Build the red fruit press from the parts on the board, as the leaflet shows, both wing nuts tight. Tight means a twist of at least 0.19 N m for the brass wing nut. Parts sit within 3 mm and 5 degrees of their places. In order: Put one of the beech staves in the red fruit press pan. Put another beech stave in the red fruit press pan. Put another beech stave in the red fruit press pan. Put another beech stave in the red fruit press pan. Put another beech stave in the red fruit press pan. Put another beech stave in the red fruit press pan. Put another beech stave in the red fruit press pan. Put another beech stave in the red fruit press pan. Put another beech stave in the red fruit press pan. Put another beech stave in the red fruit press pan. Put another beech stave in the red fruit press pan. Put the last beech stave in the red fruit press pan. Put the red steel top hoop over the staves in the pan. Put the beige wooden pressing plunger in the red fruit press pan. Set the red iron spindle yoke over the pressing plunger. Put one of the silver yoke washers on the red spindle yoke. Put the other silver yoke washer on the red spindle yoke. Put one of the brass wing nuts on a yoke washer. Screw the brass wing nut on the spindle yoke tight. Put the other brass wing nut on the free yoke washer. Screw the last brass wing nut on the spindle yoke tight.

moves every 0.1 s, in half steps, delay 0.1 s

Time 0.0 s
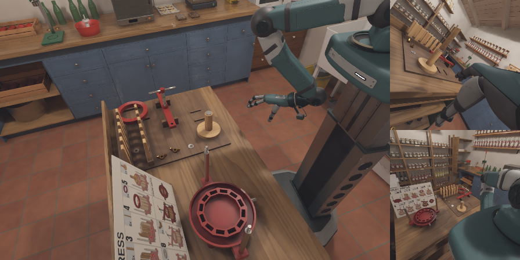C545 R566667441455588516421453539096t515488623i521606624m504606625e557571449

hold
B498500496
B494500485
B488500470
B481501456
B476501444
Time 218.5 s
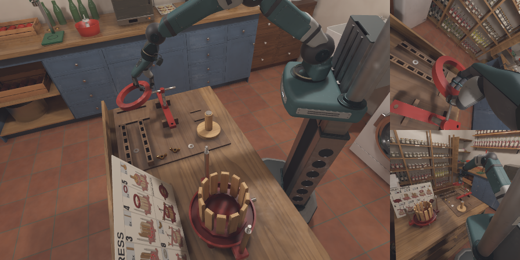C545 R442632448516598508402516489019t514531623i524563625m506565626e545544451

R560466426498490504500
R560464426497488505500
R560464426497488505500
R560464426497488505500
R559464427497488505500
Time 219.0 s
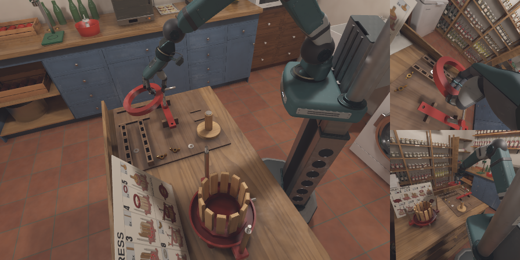C545 R459623429510599508403511479019t515531624i523564626m506565625e560530444

R559464427497488505500
R560464426497486505500
R560466426497486505500
R558466427497486505500
R558464427495486504500
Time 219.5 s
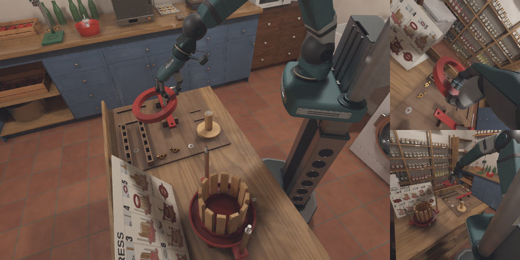C545 R475614410504600507406506467019t515531624i523564626m506565625e575521441

R558464427494486506500
R559464427494484506500t504524491i498483494
R559468427495484504500
R558472427495484504500
R559482425495482504500
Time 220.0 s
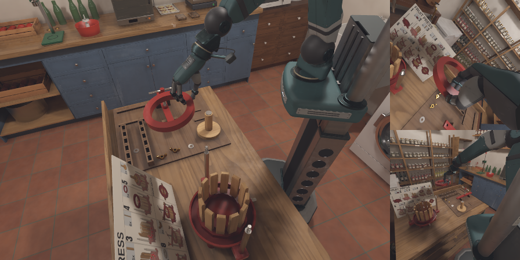C545 R490605391499600504412501453019t515530624i523563626m506565625e588516440

R560492423494482506500
R561506424493482505500
R561518424494482503500
R558532427494484503500
R554544429494484503500
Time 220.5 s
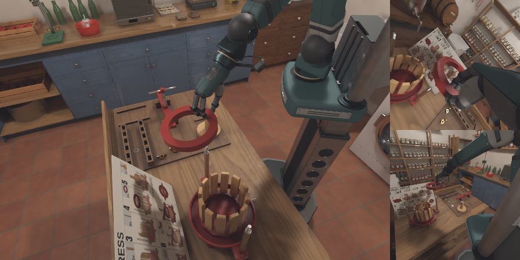C545 R505605371494600499421495439019t516530624i523563626m506565625e594515438

R550552432494484503500
R549558433494484503500
R550562436494486503500t502524492m500486494
R549562438494486503500
R543562446494488503500
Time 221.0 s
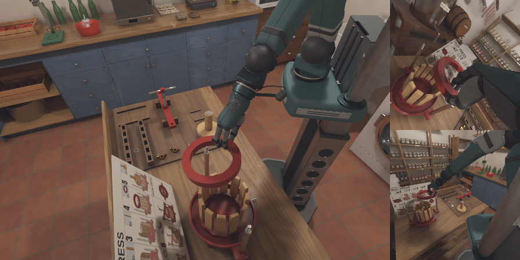C545 R518620354492600494430490429019t516530624i523563626m506565625e590518430

R533560456495490502500
R519556474
R508548489
R505528496
R503508499t502526491i498485494
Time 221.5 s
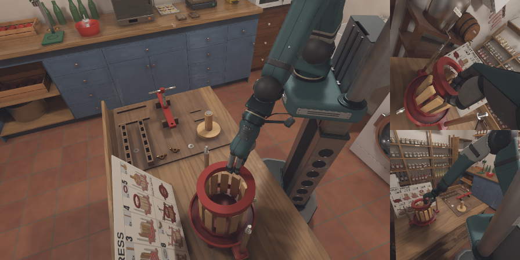C545 R525635344492599491436488424019t516529624i523562626m507564625e585523420

Rt501520492i499492498m499491497
R501502503i499493498
Rt499492504i502502502m501504505
Rt499493505i502500502m501503505
R500500500t499495504m501502504
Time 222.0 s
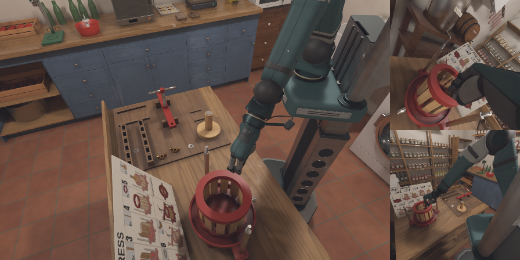C545 R526637344492599490436487424000t516545621i523554624m506552621e584523419

Rt500501501i500497500m500497501
Rt500503499i499498499m500498499
Rt501514495i498493498m499493497
R502492501t502523490i497489496m499490495
R502482501t503524489i497488495m499489494
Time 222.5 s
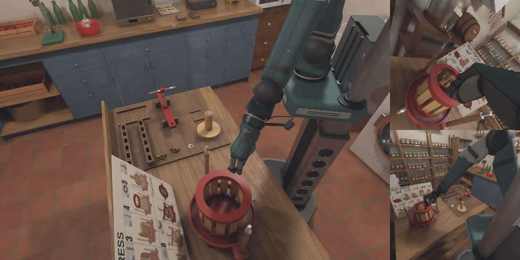C545 R526637344492599490436487424000t515544623i523552625m506552624e584523419

Rt502515494i498493497m499494497
Rt501506498i500497499m499498499
Rt500499500i501500500m499502501
R500502500t500497500i501502500m500504501
R500504500503500499500t500487501i502510501m500512502
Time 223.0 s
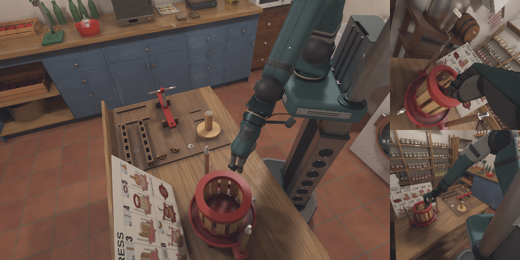C545 R526635344492599490436487424000t515544623i524552625m506552625e585522420

R498506499t500476501i502519501m500517501
R498506499503500499500t500474501i501522501m500519500
R497508501504500497500t500482500i499515500m500517500
R497508501504498497500i498509499m500510500
R498508499503498499500
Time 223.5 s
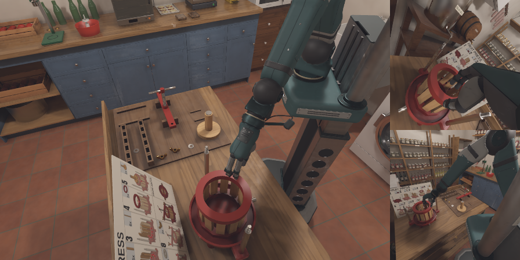C545 R525636344493600493436490424042t515518624i525575626m506575626e584523419

R498506499503498499500
R498506499504500497500
R498506499504500497500
R498508499
R499508502503498499500
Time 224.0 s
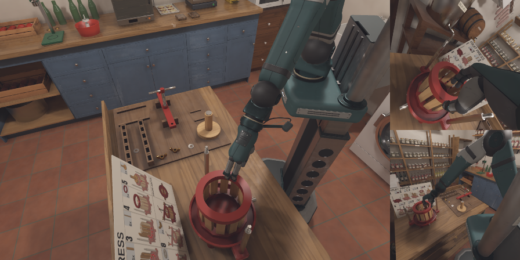C545 R525638344495600496437494423047t515516624i524578625m506577626e583524417

R499508502504498497500
R498506499504500497500
R498506499
hold
hold
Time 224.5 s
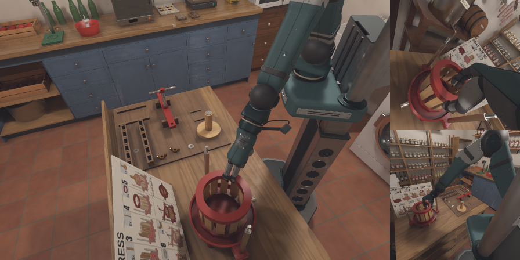C545 R525640344496600498437496423047t515516624i524578625m506577626e582525416

hold
R500516500
R500534500
R500538500
R500530500
R502518501
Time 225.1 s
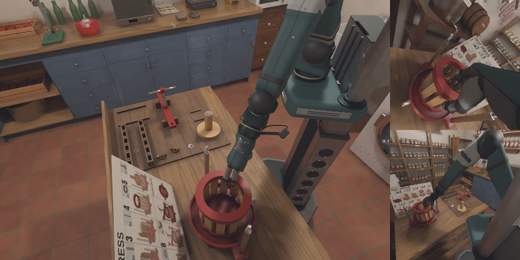C545 R524646344496600498437496423047t515516624i524578625m506577626e579528413

hold
hold
hold
Rt500506500i500495500m500494499
hold
Ri500495500
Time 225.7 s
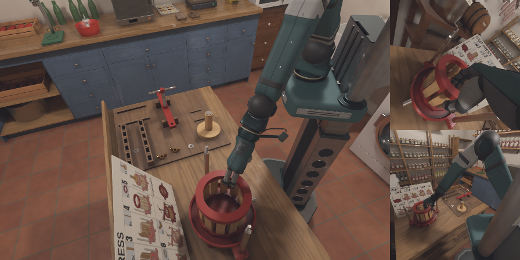C545 R525648344496600498437496423042t515518624i524575625m506575625e578529412

Rt500504500i500495500m500495500
Rt500503500i500495500
Rt500503500i500495500m500496500
Rt500503500i500495500m500496500
Rt500503500i500495500m500496500
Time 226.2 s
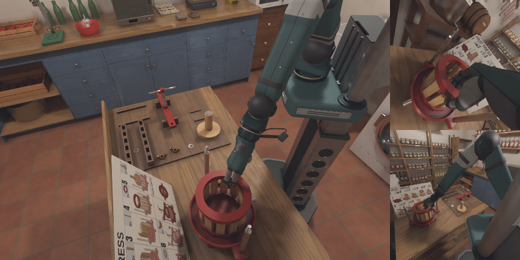C545 R525648344496600498437496423029t515524624i524568625m506568625e578529412

Rt500503500i500495500m500496500
Rt500504500i500495500m500496500
Ri500494500m500496500
Rt500499500i500500499m500498500
Rt500504499i499498499
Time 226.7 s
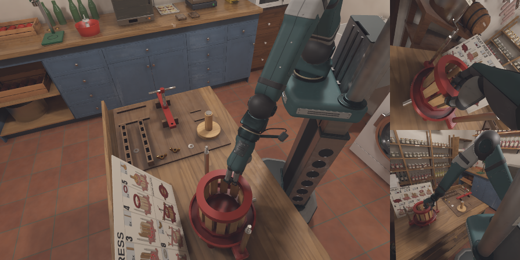C545 R525648344496600498437496423022t515526625i524562626m506563625e578529412

Rt500509498i499497499m500498499
Rt501511498i499495499
Ri499494499m500496498
hold
Rm500495498
hold
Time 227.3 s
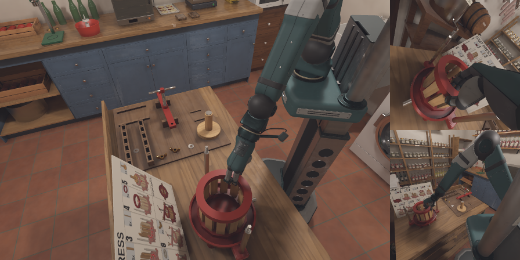C545 R525648344496600498437496423020t515527624i523562626m506563625e578529412

hold
Rt500505499i500497499m500498499
Rt500501500i500501500m500501500
Rt500498500i500502500m500502500
Rt500496500i500504500m500504500
Rt500489500i500512500m500511500
Rt500489500i500514499m500512500
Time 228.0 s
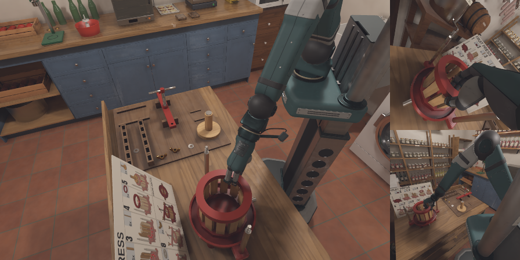C545 R525648344496600498437496423026t515524624i524566626m506566625e578529412

Rt500493500i500510499
Rt500498500
hold
hold
Ri500499500
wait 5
R499474502t500495500i500506500m500505500
R499448506
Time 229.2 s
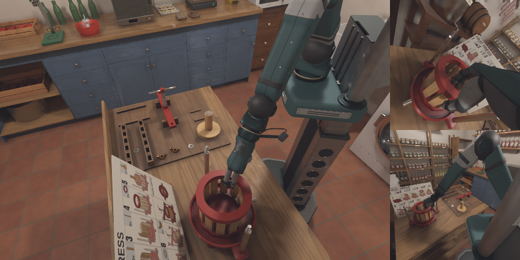C545 R525648344496600498437496423046t515516625i524577625m506577625e578529412

R496444525500504500500
R491454545500508500500m500502500
R487466570500512500500
R482472588500516500500
R480476596500518500500
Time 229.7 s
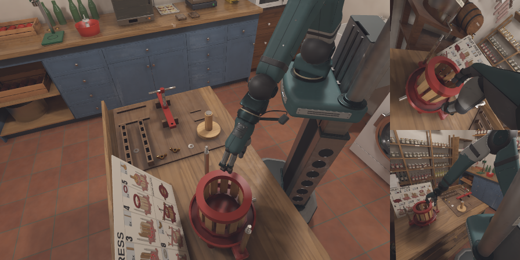C545 R523636353496600498433496426056t515512625i524582625m506582625e584522423

R479480598502518501500
R478486600502518501500
R477492601502520501500
R479498602499522502500
R479504602499524502500
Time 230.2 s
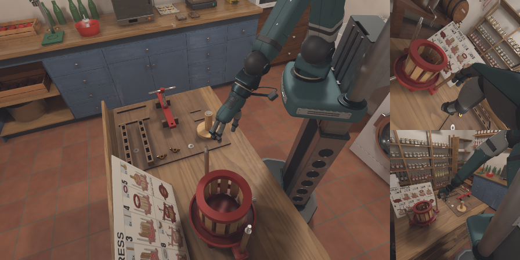C545 R518631379495600499421495439056t515511625i524582625m506582625e591516436

R476510603502524501500
R476516603502524501500
R477522601502524501500
R477526601502526501500
R479530602502526501500
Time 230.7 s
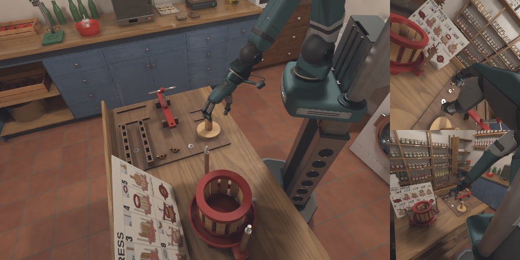C545 R513634404494600499409494458056t515511625i524582625m506582625e592515442

R479530602502526501500
R478530600502526501500
R480534592501524503500
R487544566502516501500
R494548537502508501500
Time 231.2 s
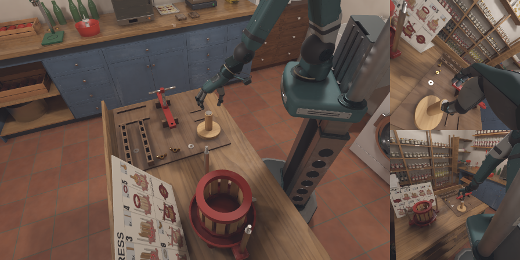C545 R508642429493600500402493480056t515511625i524582625m506582625e585517446

R495532518
R498512508
hold
hold
hold
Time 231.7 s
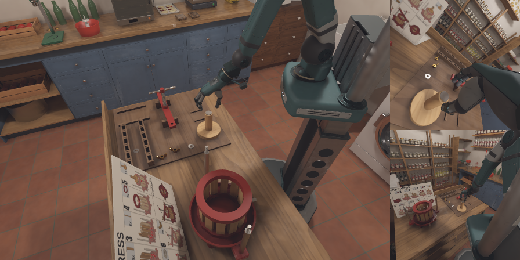C545 R507649434493600501402493484056t515511625i524582625m506582625e578519446

hold
hold
hold
hold
R500526500
R500550500
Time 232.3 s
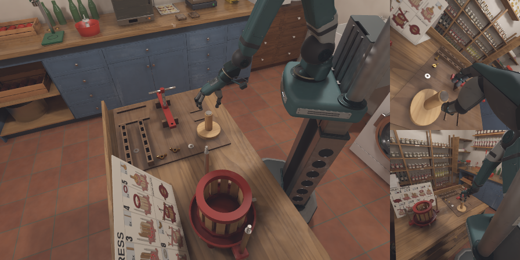C545 R507650434492600502402493484056t515511625i524582625m506582625e578519446

R497554501
R499544502
R502524501
R500508500
hold
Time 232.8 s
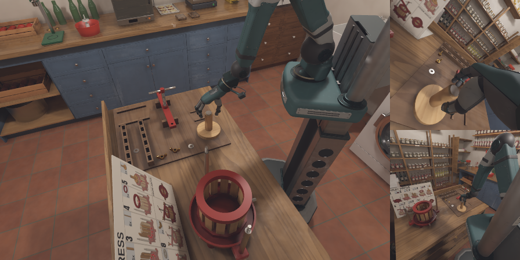C545 R507660434493600502402493484056t515511625i524582625m506582625e566526445

hold
Rt500505500i500495500m500495500
hold
Rt500505500i500495500m500495500
Rt500504500i500495500m500495500
Rt500504500i500495500m500495500
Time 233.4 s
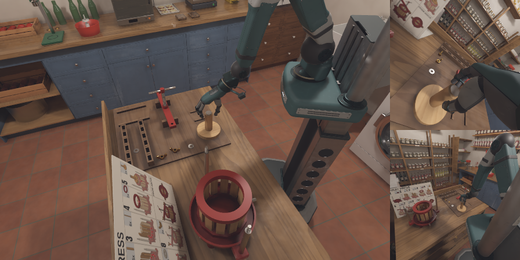C545 R507661434493600502402493484047t515516625i524578625m506578625e565526445

Rt500504500m500495500
Rt500504500i500496500m500495500
Rt500504500i500496500m500495500
Rt500505500i500496500m500495500
Rt500505500i500496500m500499500
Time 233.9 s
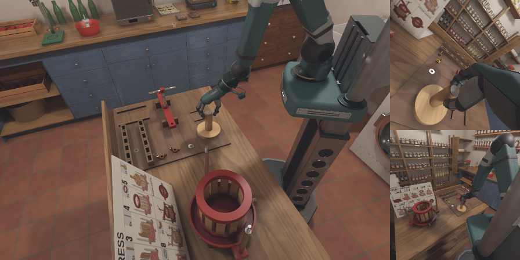C545 R507661434492600502402493484035t516521625i524571625m506570625e565526445

Rt500502500i500496501m500501500
Rt500505499i500499500m500497499
Rt501516496i499494498m500491497
Rt501521494i499491497m499488496
hold
Rt502520494i499490497m499488496
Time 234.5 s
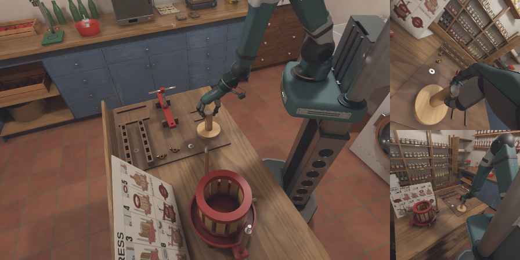C545 R507661434493600502402493484029t515525624i524569625m506569625e565526445

Rt502520494
Rt502521494
hold
R500494500t502523493i498490497
R500468500i498489497m500488496
R503442495t502524493
R514428474500492500500t502525492i498488497m500487495
R523432449500484500500t502528491i498487497m500486495
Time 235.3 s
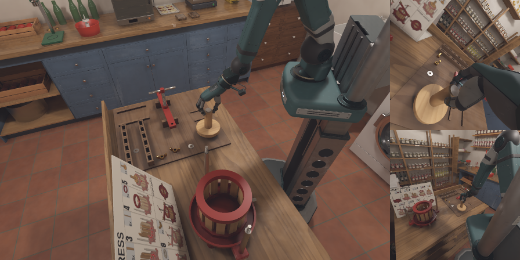C545 R507654433492600501402493484028t516525624i524568625m505568625e572522445

R527436428500480500500
R531440417500476500500t502528490
R536442412498474499500
R537442411498474499500
R535442410498474499500
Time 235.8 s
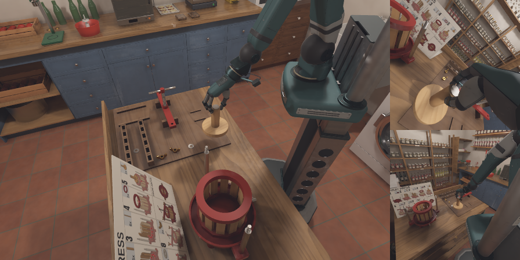C545 R515637415492600500407493465028t516526624i524568625m505568625e592515444

R532442406498474499500
R527442403498474499500
R524444401498476499500
R520446399498476499500
R516446398498476499500
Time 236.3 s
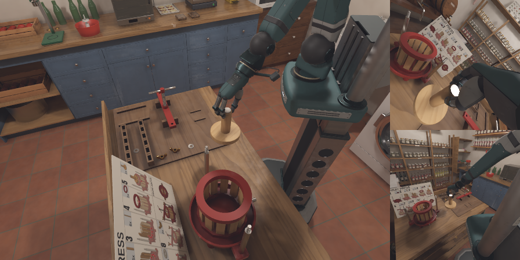C545 R522622392492600499417493445028t516526624i524569625m505568625e604513446

R512448397498478499500t502527491i498486496
R508450397498480499500
R501452396498482499500
R500454395498484499500
R496460393498484499500
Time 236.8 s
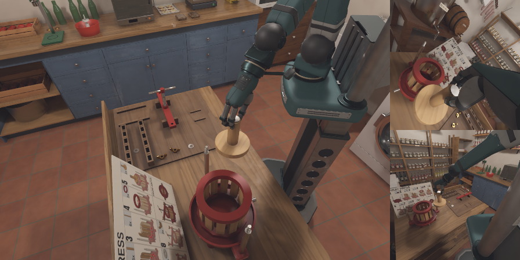C545 R524609366493600498429493430028t516526624i524569625m505568625e601514441

R492466393498486499500
R481484397497490501500
R471506402497492501500
R465532422
R467550444
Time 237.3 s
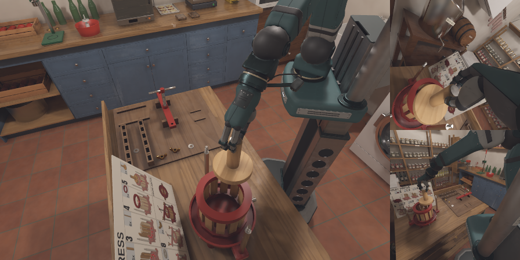C545 R519603339494600497437494422028t516526624i524569625m505568625e591518427

R478556470
R491550488499500502500
R498530499
hold
hold
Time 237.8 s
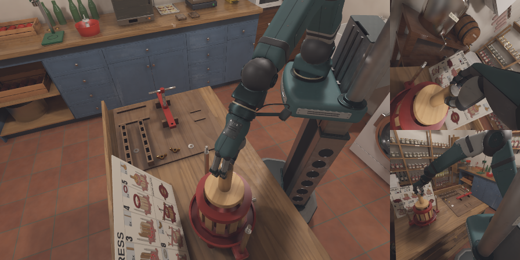C545 R514615330494600496438493422028t516526624i524569625m505568625e583524417

hold
R500514500
R500528500501498503500
R500538500t501527491
R500540500
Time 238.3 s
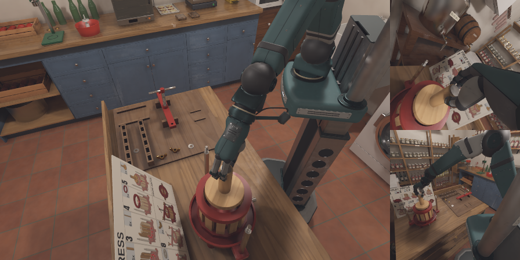C545 R514619331493600496439493421028t516526624i524569625m505568625e582525416

R500550500500500500500
R500558500
R501572503
R501578503
R500570500
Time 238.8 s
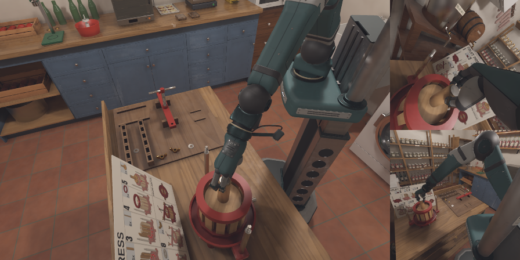C545 R514634330493600497439493421028t515526624i524568625m505568625e578530411

R500558500
R502546501
R501540503
R500536500
R500532500
